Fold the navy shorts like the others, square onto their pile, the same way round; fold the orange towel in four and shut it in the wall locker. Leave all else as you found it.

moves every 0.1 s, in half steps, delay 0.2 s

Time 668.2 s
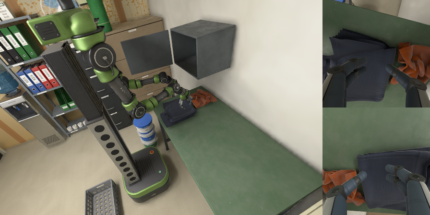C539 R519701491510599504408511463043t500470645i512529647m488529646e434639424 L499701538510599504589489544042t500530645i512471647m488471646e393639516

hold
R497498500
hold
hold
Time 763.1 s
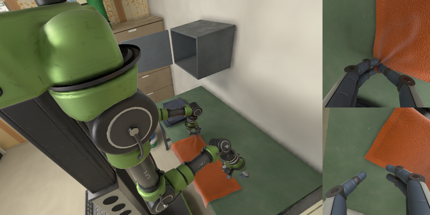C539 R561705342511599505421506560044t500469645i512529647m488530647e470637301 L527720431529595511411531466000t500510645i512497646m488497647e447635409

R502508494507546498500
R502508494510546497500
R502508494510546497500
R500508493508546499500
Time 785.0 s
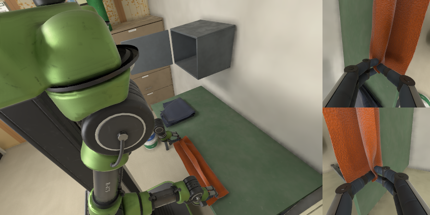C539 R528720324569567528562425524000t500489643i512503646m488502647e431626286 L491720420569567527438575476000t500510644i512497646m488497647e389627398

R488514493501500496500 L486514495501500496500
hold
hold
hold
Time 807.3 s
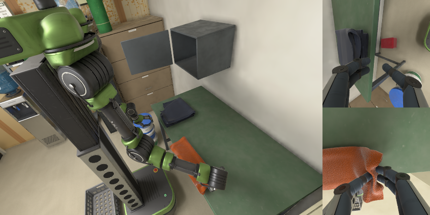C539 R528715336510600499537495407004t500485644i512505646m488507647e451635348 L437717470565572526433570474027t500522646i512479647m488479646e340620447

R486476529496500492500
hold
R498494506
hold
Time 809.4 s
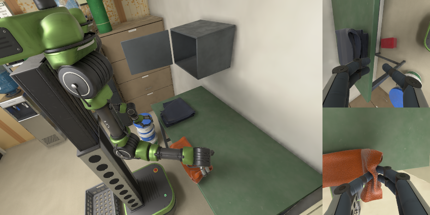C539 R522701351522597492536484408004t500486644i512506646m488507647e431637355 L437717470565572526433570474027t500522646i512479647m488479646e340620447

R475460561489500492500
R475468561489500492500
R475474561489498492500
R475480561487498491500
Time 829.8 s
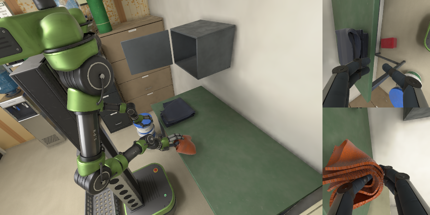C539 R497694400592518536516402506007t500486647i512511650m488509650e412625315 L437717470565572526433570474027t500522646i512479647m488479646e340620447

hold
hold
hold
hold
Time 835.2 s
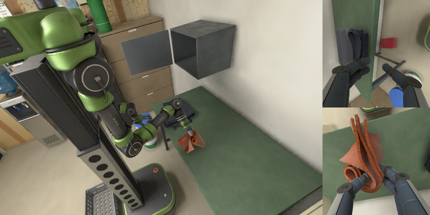C539 R515692408527596510473497596007t500485647i512510650m488507649e436637357 L437717470565572526433570474027t500522646i512479647m488479646e340620447

R505488504488458499500
R503486502488458499500
R502484504488458499500
R502482504488458499500
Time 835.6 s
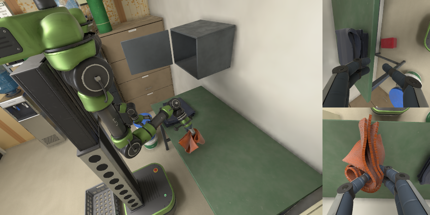C539 R516691409525596510450504586007t500485647i512510650m488507649e435637356 L437717470565572526433570474027t500522646i512479647m488479646e340620447

R502482504488456499500
R503480502488456499500
R503480502488458499500
R502478504488458499500
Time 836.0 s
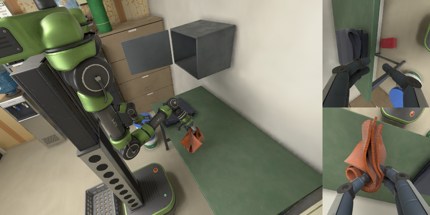C539 R516688410523597509430510571007t500485647i512510650m488507649e433637354 L437717470565572526433570474027t500522646i512479647m488479646e340620447

R502476504490458497500
R504476505491456499500
R504474505491456499500
R502474507491456499500
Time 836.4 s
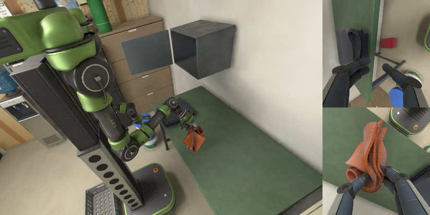C539 R517684411521598508413515548007t500485647i512510650m488507649e431637352 L437717470565572526433570474027t500522646i512479647m488479646e340620447

R502472507492458497500
R502472507491458496500
R504470508491458496500
R504466508492456494500
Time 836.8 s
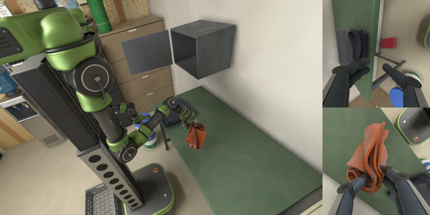C539 R518680412520598508404517524007t500485647i512510650m488507649e430636350 L437717470565572526433570474027t500522646i512479647m488479646e340620447

R503464510494458491500
R503462510495460489500
R502462511495462486500
R500462510495466486500
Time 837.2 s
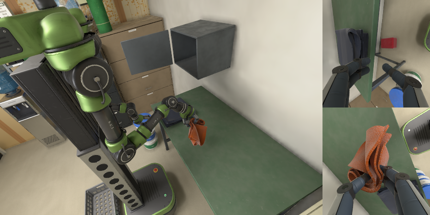C539 R518675413521597508402521502007t500485647i512510650m488507649e428636349 L437717470565572526433570474027t500522646i512479647m488479646e340620447

R500464510495470486500
R501468508497474488500
R501472508498478489500
R501476506500482490500
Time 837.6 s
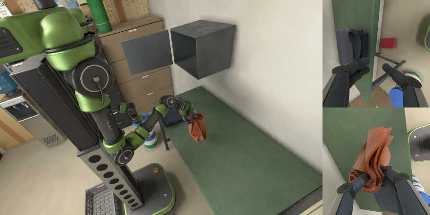C539 R519668415527596510406529479007t500485647i512510650m488507649e426636347 L437717470565572526433570474027t500522646i512479647m488479646e340620447

R499480504499486492500
R499486502499490494500
R499490502
R500494500500496497500
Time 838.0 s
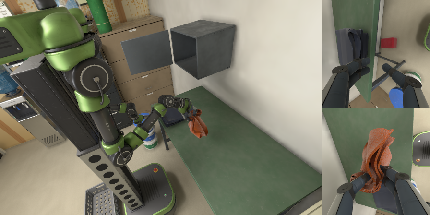C539 R519664417531594512411533469007t500485647i512510650m488507649e425636346 L437717470565572526433570474027t500522646i512479647m488479646e340620447

hold
hold
R500500500
hold
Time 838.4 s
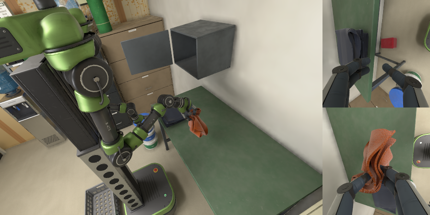C539 R519663417532594512412534467007t500485647i512510650m488507649e425636346 L437717470565572526433570474027t500522646i512479647m488479646e340620447

hold
hold
hold
hold
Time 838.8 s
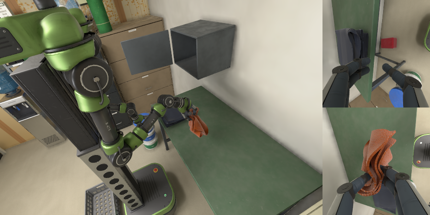C539 R519663417532594512412535467007t500485647i512510650m488507649e425636346 L437717470565572526433570474027t500522646i512479647m488479646e340620447

hold
hold
hold
hold
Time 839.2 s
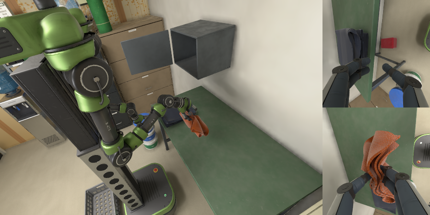C539 R519663417532594512412535467007t500485647i512510650m488508649e425636346 L437717470565572526433570474027t500522646i512479647m488479646e340620447

hold
hold
hold
hold
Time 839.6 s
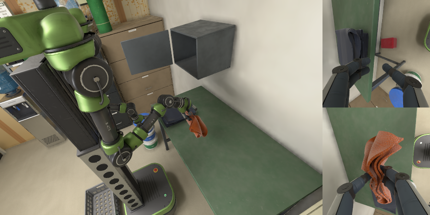C539 R519663417532594512412535467007t500485647i512510650m488508650e425636346 L437717470565572526433570474027t500522646i512479647m488479646e340620447

hold
hold
hold
hold
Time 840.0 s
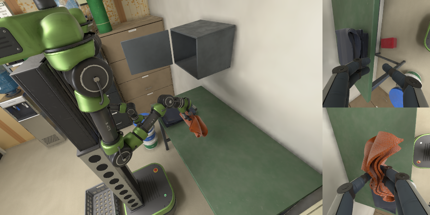C539 R519663417532594512412535467007t500485647i512510650m488508650e425636346 L437717470565572526433570474027t500522646i512479647m488479646e340620447

B500501500
B500506500
B500515500
B501526499
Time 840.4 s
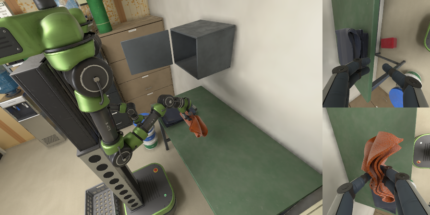C539 R519664417532594512412535467007t500485647i512510650m488508650e425636347 L437717471565572526433570474027t500522646i512479647m488479646e340620448

B501536499
B501545499
B500552500
B501557499
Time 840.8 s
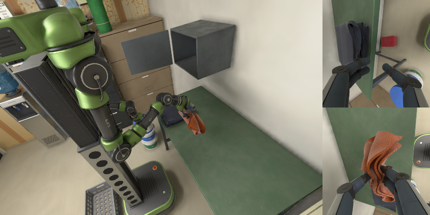C539 R516664424532594513412535468007t500485647i512510650m488508650e422636355 L434717478565572526433570474027t500522646i512479647m488479646e337620456

B501561499
B501564499
B501565499
B502564499
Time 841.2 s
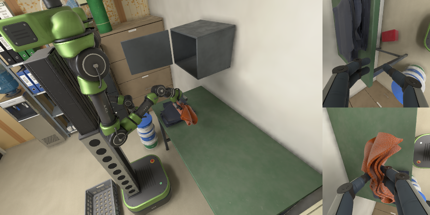C539 R506663451532594512412535468007t500485647i512510650m488508650e411636383 L424717504565572525433570474027t500522646i512479647m488479646e326620485

B502561499
B501557499
B500551499
B500544499
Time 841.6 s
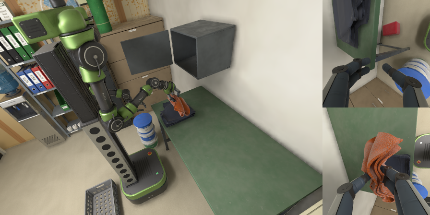C539 R498663473532594512412535468007t500485647i512510650m488508650e404636402 L416717527565572525433570474027t500522646i512479647m488479646e320620504

B501535499
B501525499
B500515500
hold
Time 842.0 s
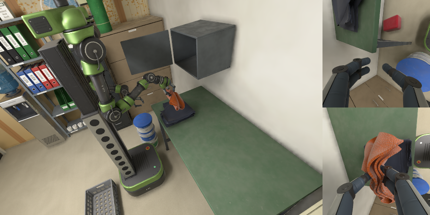C539 R491663491533594512412535468007t500485647i512510650m488508650e397636420 L409718545565572525433570474027t500522646i512479647m488479646e313620522

hold
hold
hold
hold
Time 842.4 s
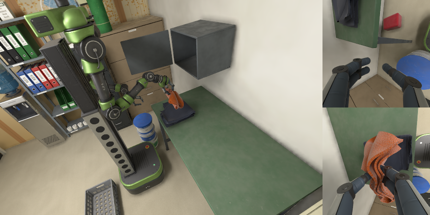C539 R490664493532594512412535468007t500485647i512510650m488508650e395636423 L408717548565572525433570474027t500522646i512479647m488479646e312620526

hold
hold
hold
hold
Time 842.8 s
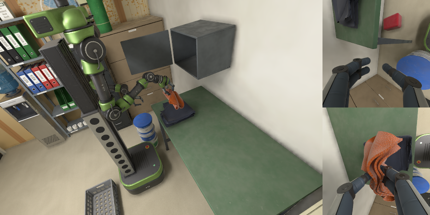C539 R490664493532594512412535468007t500485647i512510650m488508650e395636423 L408717548565572525433570474027t500522646i512479647m488479646e312620526

R500494500501500498500
R500486503501500496500
R500470510503498492500
R499456514505498486500
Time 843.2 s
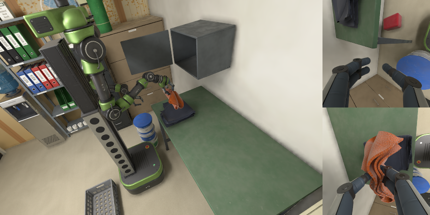C539 R490663494533594512412535468007t500485647i512510650m488508650e395636424 L408717548565572525433570474027t500522646i512479647m488479646e312620526

R500442520506498482500
R501434523507498480500
R505430524508498479500
R506428526509498477500
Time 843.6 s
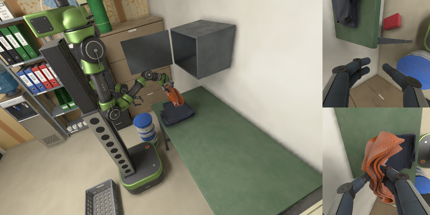C539 R491656496540591515415542469007t500485647i512510650m488508649e396636423 L408717548565572525433570474027t500522646i512479647m488479646e312620526

R507430528508498476500
R507430528508498476500
R508430526508500476500
R507430528511500475500
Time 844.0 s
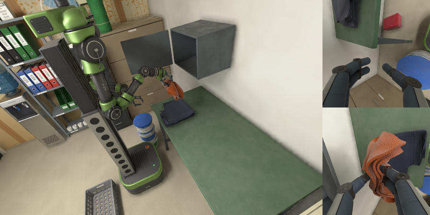C539 R492644501551584520422555470007t500485647i512510650m488508649e397636424 L408717548565572525433570474027t500522646i512479647m488479646e312620526

R509430529512498474500
R510432530510498473500
R512434528510500473500
R513434529511500471500
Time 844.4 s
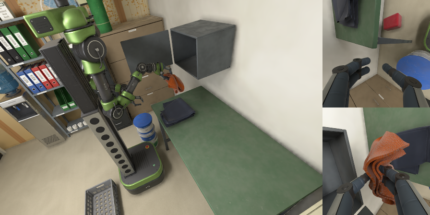C539 R494632506562574524431567473007t500485648i512509650m488507649e399636425 L408717548565572525433570474027t500522646i512479647m488479646e312620526

R516436529511500471500
R516436529511500471500
R518438530511500471500
R518442530512498469500
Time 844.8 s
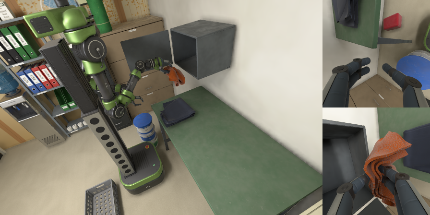C539 R496622510572563528441577477007t500485648i512509649m488507649e401636427 L408717548565572525433570474027t500522646i512479647m488479646e312620526

R520444530512498469500
R522448528511500471500
R521454525510500473500
R518460523509500474500
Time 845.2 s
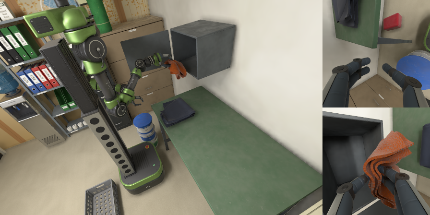C539 R500611516582548532455588483007t500484648i512509649m488507649e403637430 L408717548565572525433570474027t500522646i512479647m488479646e312620526

R514470518507500480500
R509478511505500486500
hold
hold
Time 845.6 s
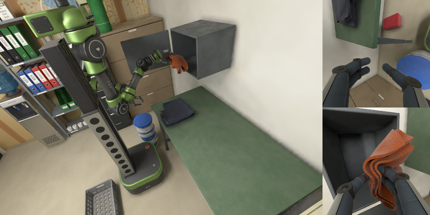C539 R503604520588534534468594487007t500484648i512509649m488507649e405637433 L408717548565572525433570474027t500522646i512479647m488479646e312620526

hold
R500498497501500498500
hold
hold
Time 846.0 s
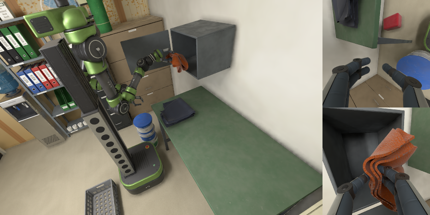C539 R504603521589531534471595488007t500484648i512509649m488507649e406637434 L408717548565572525433570474027t500522646i512479647m488479646e312620526

hold
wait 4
R504498501
R513498502
R528498506
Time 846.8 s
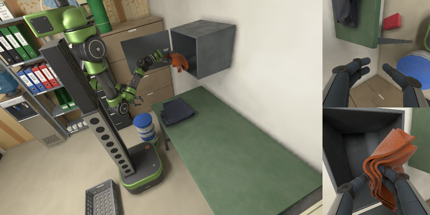C539 R504603521589531534471595489007t500484648i512509649m488507649e406637434 L408717548565572525433570474027t500522646i512479647m488479646e312620526

R543500509
R559500514
R573498519
R583500521
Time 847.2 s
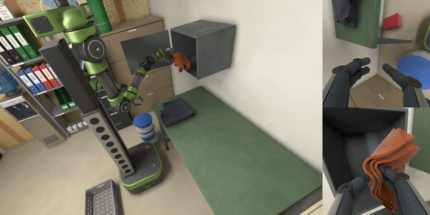C539 R509603522589531534471595489007t500484648i512509649m488507649e408636436 L408717548565572525433570474027t500522646i512479647m488479646e312620526

R589500523
R592500523
R592498523
R591498522
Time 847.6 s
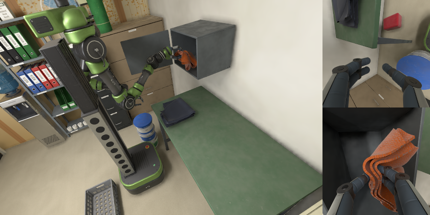C539 R524603526589531534471595489007t500484648i512509649m488507649e415635444 L408717548565572525433570474027t500522646i512479647m488479646e312620526

R588498522
R588498522
R589498523
R596500525
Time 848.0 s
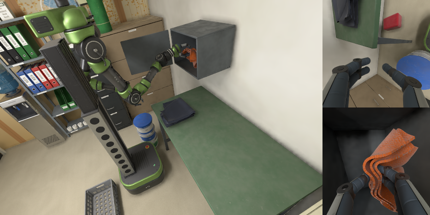C539 R539603531589531534471595489007t500484648i512509649m488507649e425632452 L409717548565572525433570474027t500522646i512479647m488479646e312620526

R602502527500500500500
R606504528499500502500
R605504530
R594506527499500502500
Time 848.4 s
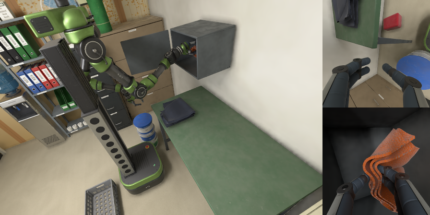C539 R556603535589531534471595489007t500484648i512509649m488507649e436627460 L409718548565572525433570474027t500522646i512479647m488479646e312620526

R579508521499500504500
R551510515
R526514509498500506500
R498524506497500508500
